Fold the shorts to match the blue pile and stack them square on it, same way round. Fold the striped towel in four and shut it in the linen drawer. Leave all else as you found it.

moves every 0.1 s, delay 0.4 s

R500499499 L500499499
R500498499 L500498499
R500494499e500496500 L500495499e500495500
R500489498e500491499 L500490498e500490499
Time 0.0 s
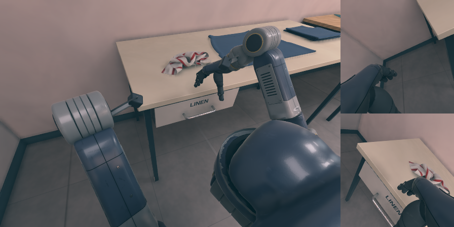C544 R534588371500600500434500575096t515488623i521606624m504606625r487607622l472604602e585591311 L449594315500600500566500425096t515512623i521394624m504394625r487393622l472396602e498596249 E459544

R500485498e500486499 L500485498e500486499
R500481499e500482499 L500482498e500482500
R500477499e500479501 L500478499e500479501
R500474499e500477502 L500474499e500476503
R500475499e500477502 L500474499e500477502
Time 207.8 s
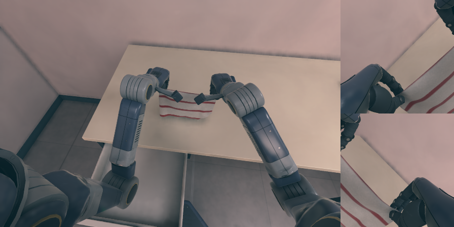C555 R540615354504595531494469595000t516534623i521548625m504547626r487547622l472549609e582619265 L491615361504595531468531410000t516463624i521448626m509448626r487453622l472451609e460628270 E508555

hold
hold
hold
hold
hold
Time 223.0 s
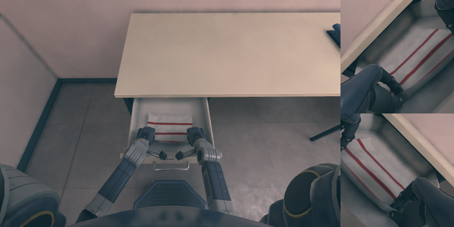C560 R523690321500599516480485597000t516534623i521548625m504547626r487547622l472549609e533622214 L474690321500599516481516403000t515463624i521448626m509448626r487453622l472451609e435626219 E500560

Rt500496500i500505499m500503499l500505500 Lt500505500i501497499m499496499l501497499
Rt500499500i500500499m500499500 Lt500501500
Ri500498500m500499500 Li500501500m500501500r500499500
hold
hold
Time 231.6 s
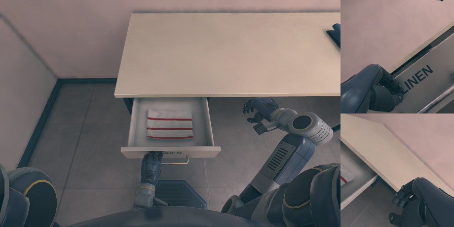C560 R576636326497598517482483597018t515530624i521563625m504563625r487564622l472565609e546631240 L485678297512571570488571430000t515457623i522447626m505451625r487449622l472447609e457607192 E500560

L499500524
L499500524
L499500525
L500500525
L500500524
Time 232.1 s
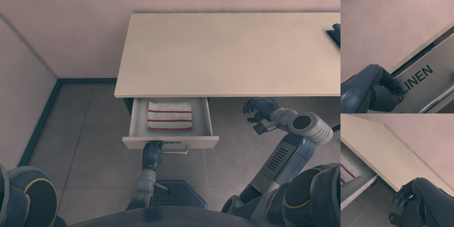C560 R576637326497598517482483597018t515530624i521563625m504563625r487564622l472565609e546631240 L485678310512571570488571430000t515457623i522447626m504451625r487449622l472447609e458614198 E500560

L499499524
L500499524
L500500524
L499500524
L499500524
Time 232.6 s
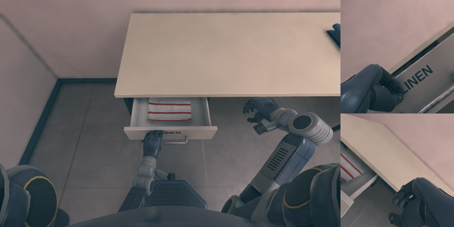C560 R576637326497598517482483597018t515530624i521563625m504563625r487564622l472565609e547631240 L485678322512571570488571430000t515457623i522447626m505451625r487450622l472447609e458619207 E500560

L500500524
L500499524
L500499524
L500499524
L500499524
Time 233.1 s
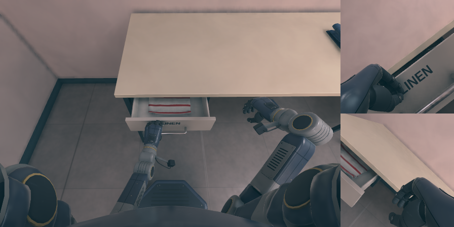C560 R576637326497598517482483597018t515530624i521563625m504563625r487564622l472565609e546631240 L485678335512570570488571431000t515457623i522447626m504451624r487450622l472447609e457624216 E500560

L500499523
L500499523
L500499522
L500499521
L499501515e492503517
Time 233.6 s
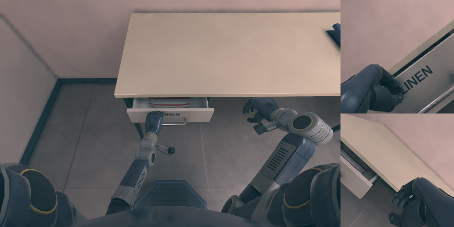C560 R576637326497598517482483597018t515530624i521563625m504563625r487564622l472565609e547631240 L485678348512571570488571430000t515457624i522447626m505451624r487450622l472447609e455628228 E500560

L499502510e505501510
L501500511e513499508
L501498512
L500498512
L500498509
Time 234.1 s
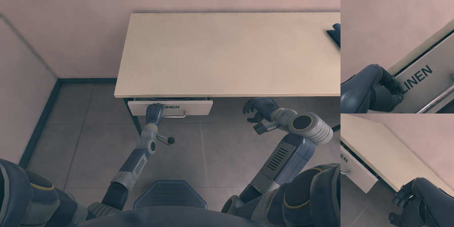C560 R576637326497598517482483597018t515530624i521563625m504563625r487564622l472565609e547631240 L485678358512571570488571430000t515457623i522447626m505451625r487450622l472447609e451630237 E500560

L500498506
L500499504
L500499503e508499503
L500499503e509499503
L500499503e506499503
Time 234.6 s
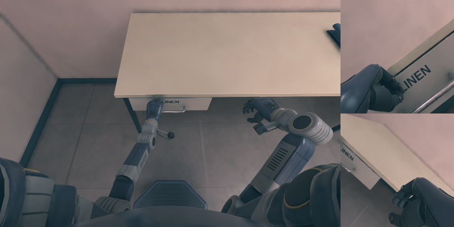C560 R575637326497598517482483597018t515530624i521563625m504563625r487564622l472565609e546631240 L485678363512571570488571430000t515457623i522447626m504450625r487450622l472447609e456630241 E500560

hold
hold
hold
hold
hold
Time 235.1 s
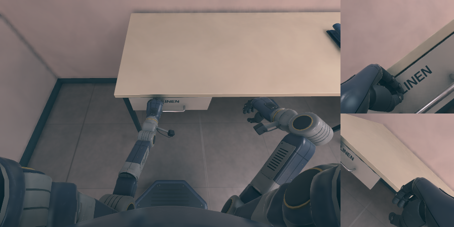C560 R575637326497598517482483597018t515530624i521563625m504563625r487564622l472565609e546631240 L485678365512571570488571430000t515457623i522447626m504450625r487450622l472447609e459629243 E500560

hold
L499500498
hold
L499499499
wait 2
L500499500
L500499501
L500500501
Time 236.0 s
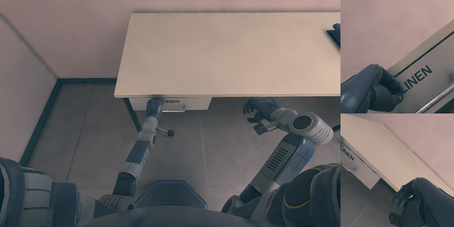C560 R576637326497598517482483597018t515530624i521563625m504563625r487564622l472565609e546631240 L485678365512571570488571430000t515457623i522447626m504450625r487450622l472447609e459629243 E500560

L499500502e507498503
L500499502
L500499502
Lt500497499
hold
hold
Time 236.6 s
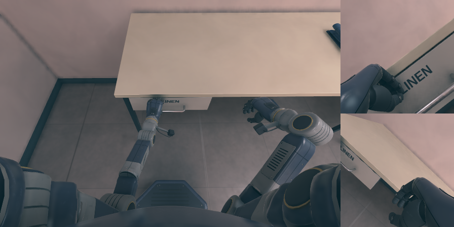C560 R576637326497598517482483597018t515530624i521563625m504563625r487564622l472565609e546631240 L485678366512571570488571430000t515457623i522447626m505451624r487450622l472447609e461629244 E500560

Rt500493500i500507500m500507500r500507500l500508500 L499498495t500499500i499500500m499495502r500496501l499498501
Rt500485500i500515500m500515500r500514500l500513500 L499496488t500515502i500486502m499486503r499488503l497486503
Rt500478500i500522500m500520500r500521500l500522500 L500495485t500536502i501470502m499463502r499469503l498468501
Rt500475500i500525500m500523500r500525500l499523497 L500495483t500543500i500461499m500462500r500460499l502468498
Rt500481500i500518500m500518500l500516496 L497494483499500500500l502476496e496499483
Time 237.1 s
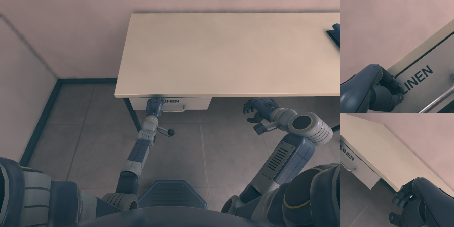C560 R575637326497598517482483597021t515529624i521565625m504565625r487565622l472567609e546631240 L485678366512571570488571430000t515457624i521447626m504450625r487449622l472447609e461629243 E500560

Rr500510499l501508497 L494492484i499485498m501484498l502488496e499498481
L493492482498501500500i500495499m500493499r501494499l501493497e499497480
L492493481497501500500t500501500l501496498e498497479
L491493480497501501500r500498500
L491492480l499495498
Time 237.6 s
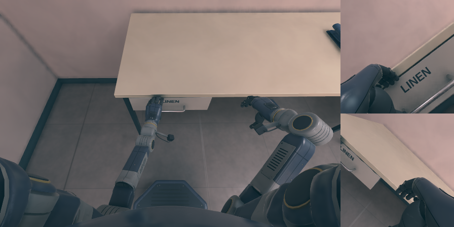C560 R576637326497598517482483597081t515498625i521595626m504594625r487595622l473593608e546631240 L484675357512571569488570430080t515501625i521405626m504407626r487406622l472407608e458629234 E500560

L491492480498500501500
L491492480497500501500
L491492480
L491492480498501500500
L491492480497501500500
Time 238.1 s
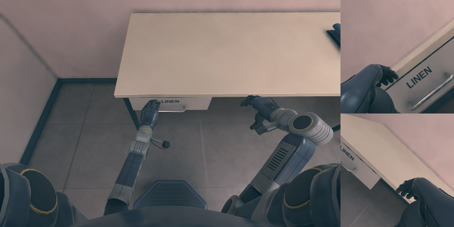C560 R576636326497598517482483597083t515497625i521596626m504595625r487596621l473597606e546631240 L480671347512574566486567427083t515502624i521404625m504404626r487404622l473405607e456627222 E500560

L492491481
L492492481498500501500
L492492480497501501500
L493494485
hold
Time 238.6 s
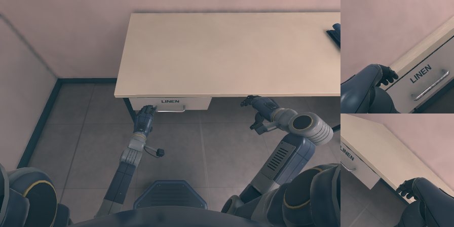C560 R576637326497598517482483597083t515497625i521596626m504595625r487596621l473597606e547631240 L475666336513577563485564424083t515502624i521404625m504404626r487404622l473404607e450623212 E500560

L499499499
hold
hold
hold
hold
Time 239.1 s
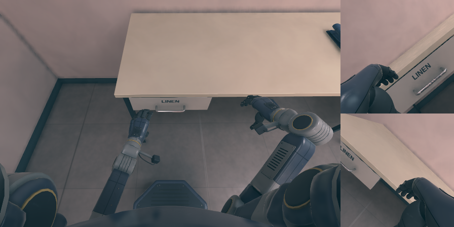C560 R576636326497598517482483597083t515497625i521596626m504595625r487596621l473597606e547631240 L473664330513579560484562423083t515502624i521404625m504404626r487404622l473404607e445621207 E500560

hold
L501500499
hold
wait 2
E489493
E464476
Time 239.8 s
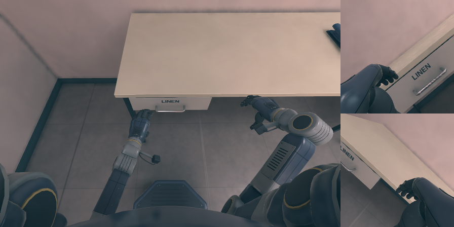C560 R576637326497598517482483597083t515497625i521596626m504595625r487596621l473597606e547631240 L473664330513579560484562423083t515502624i521404625m504404626r487404622l473404607e446621206 E500560

E431453
E402433
E388423
E392426
E416442
E450465
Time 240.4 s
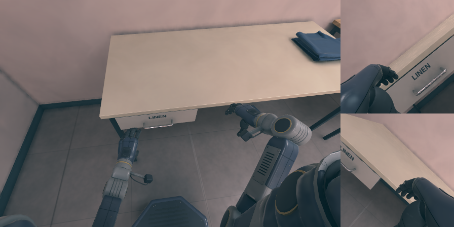C551 R551640339493598516460483590083t515497625i521596626m504595625r487596621l473597606e543634249 L450667319498579562503562421083t515502624i521404625m504404626r487404622l473404607e453624192 E486551

hold
hold
hold
hold
hold
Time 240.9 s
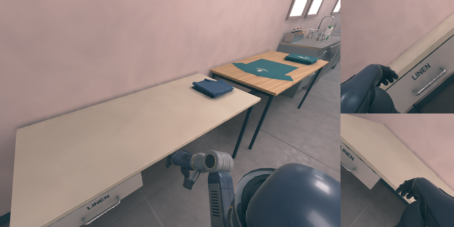C535 R502646348487598512427483566083t515497625i521596626m504595625r487596621l473597606e532640262 L418673289473579555534562429083t515502624i521404625m504404626r487404622l473404607e472630174 E462534

hold
hold
hold
hold
hold
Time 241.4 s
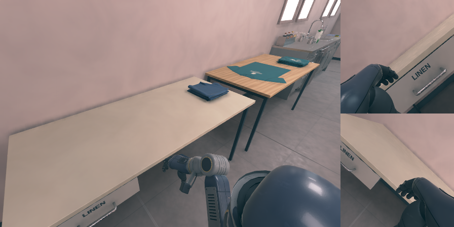C534 R501646348487598512426483565083t515497625i521596626m504595625r487596621l473597606e532640263 L418673288473579555535562429083t515502624i521404625m504404626r487404622l473404607e473630174 E462534

hold
hold
hold
hold
hold
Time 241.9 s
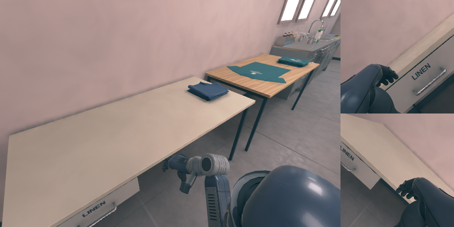C534 R501646348487598512426483565083t515497625i521596626m504595625r487596621l473597606e532640263 L418673288473579555535562429083t515502624i521404625m504404626r487404622l473404607e473630174 E462534

done
